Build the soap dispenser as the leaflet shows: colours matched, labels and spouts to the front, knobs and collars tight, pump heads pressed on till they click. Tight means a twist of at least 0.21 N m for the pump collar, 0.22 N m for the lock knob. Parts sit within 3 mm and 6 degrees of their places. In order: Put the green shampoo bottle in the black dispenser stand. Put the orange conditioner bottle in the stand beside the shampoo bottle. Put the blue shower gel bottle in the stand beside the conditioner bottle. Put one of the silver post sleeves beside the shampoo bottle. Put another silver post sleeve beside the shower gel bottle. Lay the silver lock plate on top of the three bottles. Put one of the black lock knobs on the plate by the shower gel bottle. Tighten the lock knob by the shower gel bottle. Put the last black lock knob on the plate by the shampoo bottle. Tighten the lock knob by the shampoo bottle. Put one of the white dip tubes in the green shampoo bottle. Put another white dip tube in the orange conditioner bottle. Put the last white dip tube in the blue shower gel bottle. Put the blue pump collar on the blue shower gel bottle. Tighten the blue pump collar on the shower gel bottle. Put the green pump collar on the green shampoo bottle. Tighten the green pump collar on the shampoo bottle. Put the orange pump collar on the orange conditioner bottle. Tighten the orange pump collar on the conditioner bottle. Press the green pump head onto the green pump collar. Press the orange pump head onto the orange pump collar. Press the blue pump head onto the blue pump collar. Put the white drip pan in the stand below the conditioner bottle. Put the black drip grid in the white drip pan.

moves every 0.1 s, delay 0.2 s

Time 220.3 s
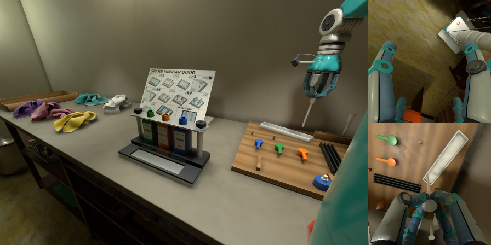C523 R616527378501600500587499548009t500489622i510500623m500512623r488500623e609437315 L399471221500600500570500572126t500573623i573500623m500427623r427500623e384450158 E454523

R442488495
R442488495500501500500
R442488495500502500500
R442488495
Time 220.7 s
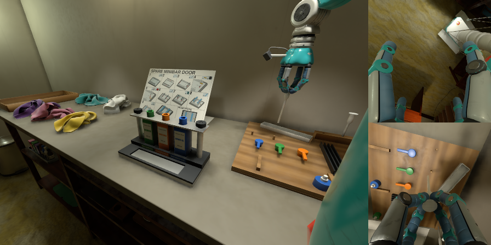C523 R587521375500600500588500547009t500489622i510500623m500512623r488500623e607434314 L399471221500600500570500572126t500573623i573500623m500427623r427500623e384450158 E454523

R442488495
R442488495500502501500
R442488495
R443488495e489553535
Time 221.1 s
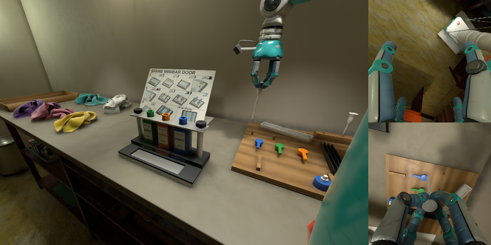C523 R561517374501600500589499545009t500489622i510500623m500512623r488500623e606439320 L399471221500600500570500572126t500573623i573500623m500427623r427500623e384450158 E454523

R443488496500502500500e477554537
R441488495
R441488495500501500500
R442488495500501500500
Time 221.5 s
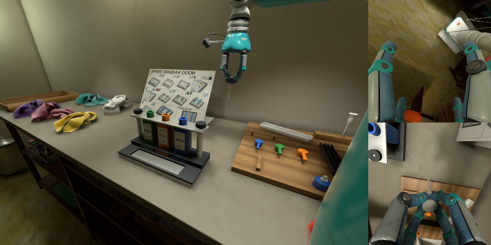C523 R536513372500600500590500543009t500489622i510500623m500512623r488500623e600460334 L399471221500600500570500572126t500573623i573500623m500427623r427500623e384450158 E454523

R442489494e448510522
R441489494500501501500e448495516 Le501498499
R441489494500501501500e448488511 Le501498499
R442489494500501500500e446491507
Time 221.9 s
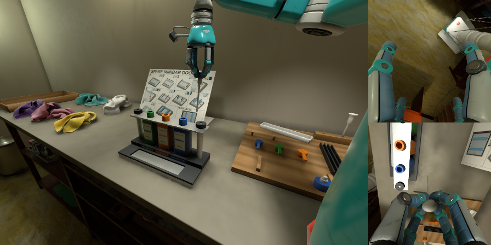C523 R513509370501600500591500542009t500489622i510500623m500512623r488500623e579472346 L399471221500600500570500572126t500573623i573500623m500427623r427500623e384450158 E454523

R443490495500501500500e445492503
R446493495500501501500e449491499
R457496496
R471500496
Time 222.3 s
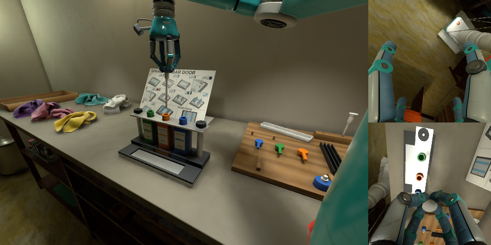C523 R484505368501600499591500540009t500489622i510500623m500512623r488500623e555468350 L399471221500600500570500572126t500573623i573500623m500427623r427500623e384449158 E454523

R486501498
R496499499
hold
hold
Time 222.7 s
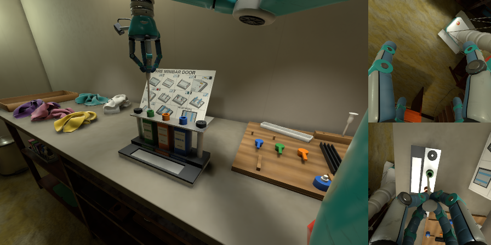C523 R473505367500600500592500540009t500489622i510500623m500512623r488500623e541467348 L399471221500600500570500572126t500573623i573500623m500427623r427500623e384449158 E454523

R501498500
hold
R502499500
R503500502t500507496i487501493m499486492r514501492
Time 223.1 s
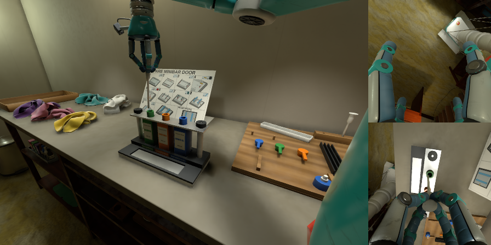C523 R473505367500600500592500540009t500489622i510500623m500512623r488500623e541467348 L399471221500600500570500572126t500573623i573500623m500427623r427500623e384449158 E454523

R503500503i487501493m499486492r514501492
R503501503i487501492m499486492r514501492
R502503501i487501492m499486492r514501492
R501504500i487501493m499486493r514501493
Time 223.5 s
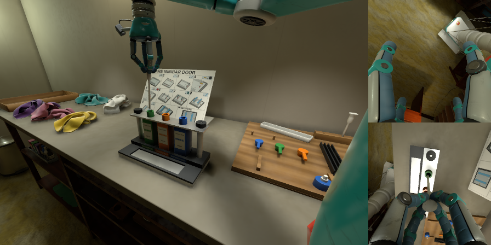C523 R474506368500600500592500540009t500489622i510500623m500512623r488500623e542467348 L399471221500600500570500572126t500573623i573500623m500427623r427500623e384449158 E454523

R501504499i488501493m499486492r514501492
R501504499i488501493m499486492r514501492
R501503500i487502493m499486492r514501492
R500501500i487502493m499486492r514502492
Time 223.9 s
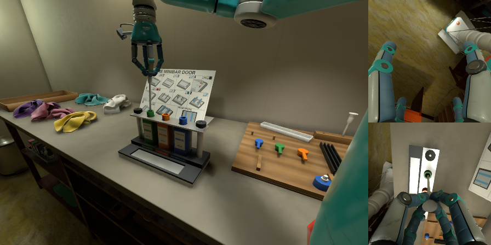C523 R474508368500600500592500540009t500490622i510500623m500512623r488500623e542468349 L399471221500600500570500572126t500573623i573500623m500427623r427500623e384449158 E454523

R500500499i487502493m499486492r514502492
Ri488502493m499486492r514502492
Ri488502493m499486492r514502492
Ri488502493m499486492r514502492
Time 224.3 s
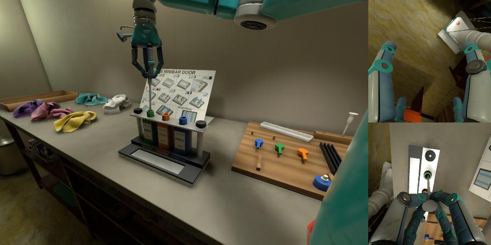C523 R474509368500600500592500540009t500490622i510500623m500512623r488500623e542469349 L399471221500600500570500572126t500573623i573500623m500427623r427500623e384449158 E454523

Ri488502493m498486492r514502492
R501501499i488502494m498486493r514502493
R500510499i488502494m498486493r514502493
R498522499500501499500i488502493m498486492r514502492
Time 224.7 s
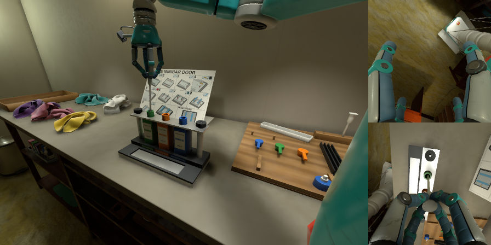C523 R474509368500600500592500540009t500490622i510500623m500512623r488500623e542469349 L399471221500600500570500572126t500573623i573500623m500427623r427500623e384449158 E454523

R497533498t500506497i488502493m498485492r514502492
R497538497i488502493m498485492r514502492
R499535498i488502493m498486492r514502492
R500527498i488502493m498486492r514502492
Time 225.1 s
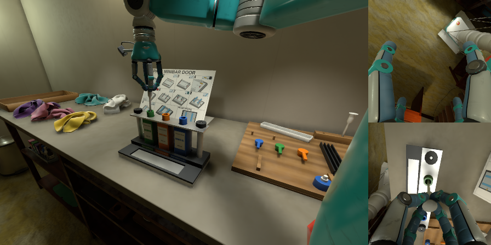C523 R473521368501600500592499539009t500489622i510500623m500512623r488500623e542474349 L399471221500600500570500572126t500573623i573500623m500427623r427500623e384449158 E454523

R500518499i488502494m498486492r514502493
R500512499i488502493m498486492r514502492
R500509499i488502493m498486492r514502492
R500506499i488502493m498486492r514502492e500499500
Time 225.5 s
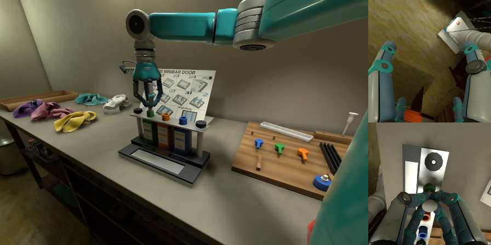C523 R472533367500600500592500539009t500489622i510500623m500512623r488500623e542480348 L399471221500600500570500572126t500573623i573500623m500427623r427500623e384449158 E454523

R501502499i488502494m498486492r514502492e501498500
R501498500i488502494m498486492r514502492
Ri488502494m498486492r514502492
Ri488502493m498486492r514502492
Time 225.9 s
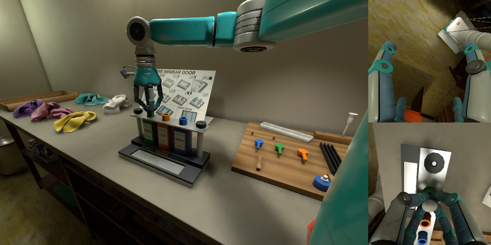C523 R472536367500600500592500539009t500489622i510500623m500512623r488500623e542481348 L399471221500600500570500572126t500573623i573500623m500427623r427500623e384449158 E454523

Rt500504498i492501496m499491495r509501495
R501499499t500501499i498500499m500498499r502500499
R501500499t500499500i501500500m500501500r499500500
R501501500t500498500i503500500m500502500r498500500
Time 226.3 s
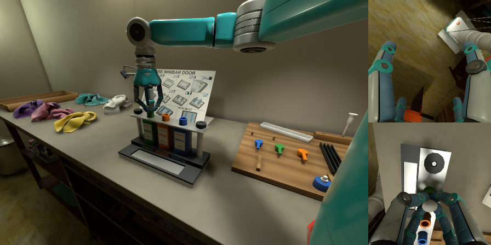C523 R472536367500600500592500539010t500489622i510500623m500512623r488500623e542481348 L399471221500600500570500572126t500573623i573500623m500427623r427500623e384449158 E454523

R501502500t500497500i504500500m500503500r497500500
R501503499t500494500i507500501m500505500r495500500
Rt500490500i515500501m500509500r489500500
R501500499500500500500i517500502m500508500r491500500
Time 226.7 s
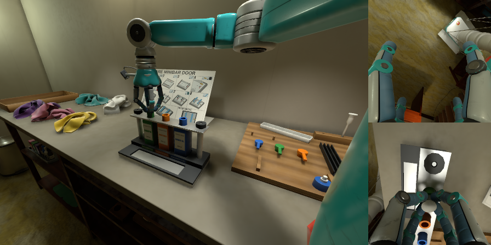C523 R472537367500600500592500539015t500486623i511500622m500515623r485500623e542482348 L399471221500600500570500572126t500573623i573500623m500427623r427500623e384449158 E454523

R501497500i517500502r495500500
R501489500t500498501i509500502
R500483499i500500501
R500487499i496500500
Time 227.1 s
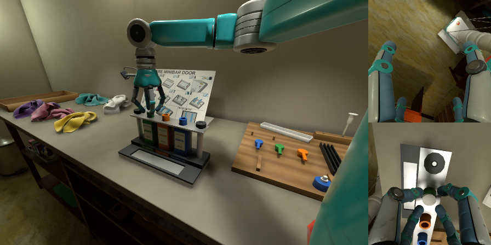C523 R472536367500600500592500539032t500477623i527500623m500523623r476500623e542482348 L399471221500600500570500572126t500573623i573500623m500427623r427500623e384449158 E454523

hold
hold
hold
R512491500t500499500i501500500m500501500r499500500
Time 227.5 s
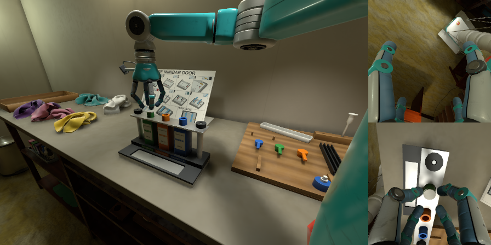C523 R472533367500600500592500539033t500477624i525500623m500524623r476500623e542480348 L399471221500600500570500572126t500573623i573500623m500427623r427500623e384449158 E454523

R525485500i501500500
R541486501
R553490501
R559493501
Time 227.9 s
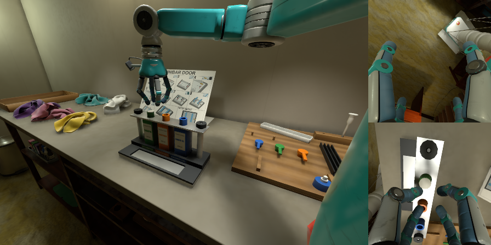C523 R477530367500600500592500539035t500476624i525500623m500524623r476500623e547478349 L399471221500600500570500572126t500573623i573500623m500427623r427500623e384449158 E454523

R561495501
R560497501
R560499501e554478483
R560500501
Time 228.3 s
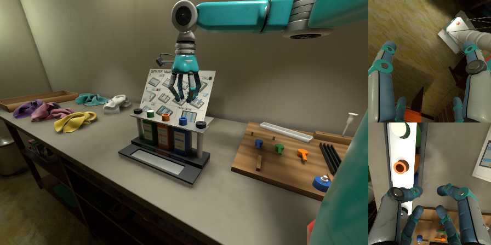C523 R505527368500600500592500539035t500476624i525500623m500524623r476500623e571474348 L399471221500600500570500572126t500573623i573500623m500427623r427500623e384449158 E454523

R560500502
R559500502
R559500501
R560501501
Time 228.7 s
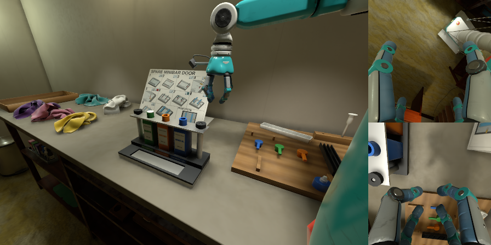C523 R531528369500600500592500539035t500476624i525500623m500524623r476500623e593464339 L399471221500600500570500572126t500573623i573500623m500427623r427500623e384449158 E454523

R560501502
R560501502
R559501502
R560501502e509479476
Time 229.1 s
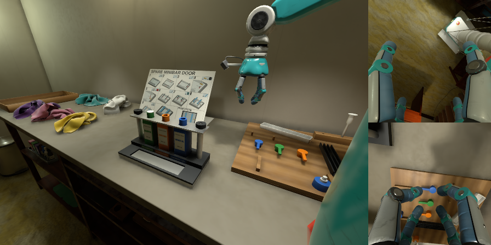C523 R557529370500600500592500539035t500476624i525500623m500524623r476500623e606450326 L399471221500600500570500572126t500573623i573500623m500427623r427500623e384449158 E454523

R560501501500499500500
R559501501
R560501501
R560502502
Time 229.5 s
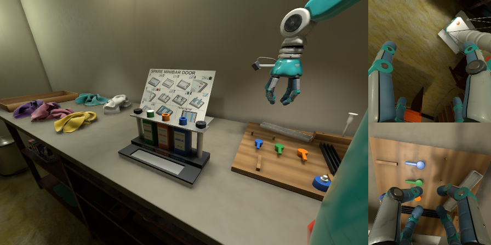C523 R580530370500600500592500539035t500476624i525500623m500524623r476500623e610439315 L399471221500600500570500572126t500573623i573500623m500427623r427500623e384449158 E454523

R560502502
R559501502
R559501502
R559502501
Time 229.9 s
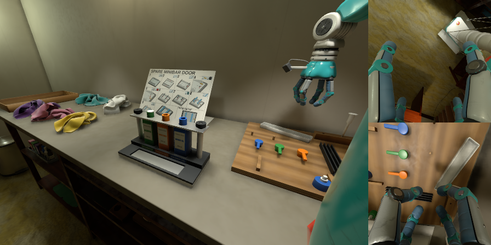C523 R610531371500600500592500539035t500476624i525500623m500524623r476500623e612437311 L399471221500600500570500572126t500573623i573500623m500427623r427500623e384449158 E454523

R559502501
R558501501500500500500
R555501501
R545501501
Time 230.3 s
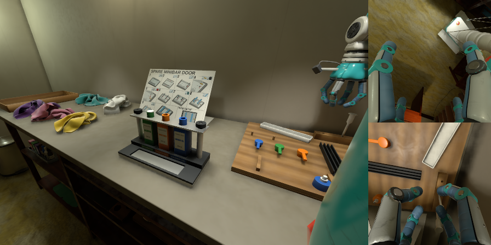C523 R636532372500600500592500539035t500476624i525500623m500524623r476500623e613441313 L399471221500600500570500572126t500573623i573500623m500427623r427500623e384449158 E454523

R532500502
R517499501
hold
hold
